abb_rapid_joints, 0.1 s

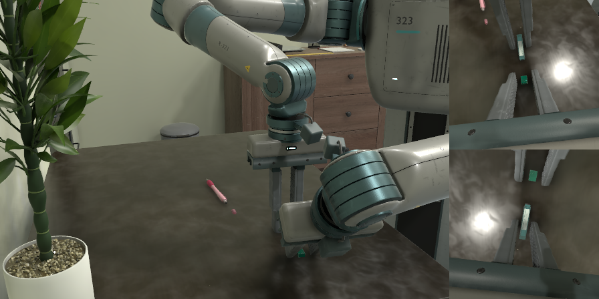R joints 101 33 -116 110 93 -69 34, 562 -157 13, 0 0 -100, 64 -77 0, 22. L joints 75 -1 -75 39 113 -96 -101, 632 -99 17, -55 -45 -71, -64 77 0, 28. Torso joints 570. Camera 1248 127 408, -81 -48 -32, -50 86 -3
T_ROB_R: MoveAbsJ [101.5,33.1,-115.7,109.9,92.7,-68.7,34.0], vmax, fine, tool0;
T_ROB_R: g_MoveTo 21.8;
T_ROB_L: MoveAbsJ [74.9,-0.8,-75.4,38.9,113.2,-96.4,-100.6], vmax, fine, tool0;
T_ROB_L: g_MoveTo 27.7;
Set_torso [569.9];

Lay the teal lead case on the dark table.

T_ROB_R: MoveAbsJ [101.4,33.2,-115.7,109.8,92.8,-68.7,33.9], vmax, fine, tool0;
T_ROB_R: g_MoveTo 49.8;
T_ROB_L: MoveAbsJ [74.9,-0.8,-75.4,38.7,113.2,-96.4,-100.7], vmax, fine, tool0;
T_ROB_L: g_MoveTo 49.8;
